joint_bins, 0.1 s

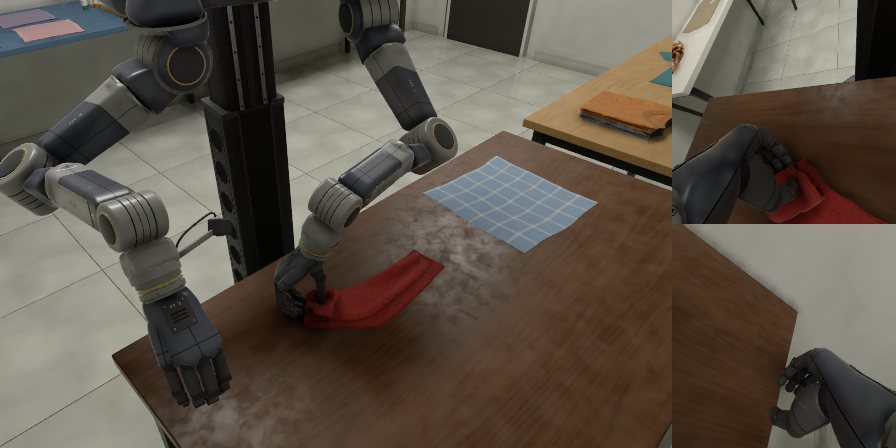R joints 89 60 -88 103 53 -62 13, 465 -382 252, 0 0 -100, 100 0 0, 28, tips 15 25 124, 21 69 125, 4 68 125, -12 69 122, -28 71 109. L joints -11 48 -68 70 63 -81 -63, 334 -132 149, 18 19 -96, 66 70 27, 20, tips 15 -29 124, 21 -63 125, 4 -64 125, -13 -63 122, -28 -66 109. Torso joints 610. Base. Camera 927 -499 835, -65 47 -59, 60 80 -1

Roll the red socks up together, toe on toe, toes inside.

128 128 128 128 128 128 128 76 128 128 128 128 128 128 128 128 128 128 128 128 128 128 128 126 129 127 128 125 127 131 38 128 128 128 128 129 128 128 129 128 128 129 128 128 129 128 128 128 128 128
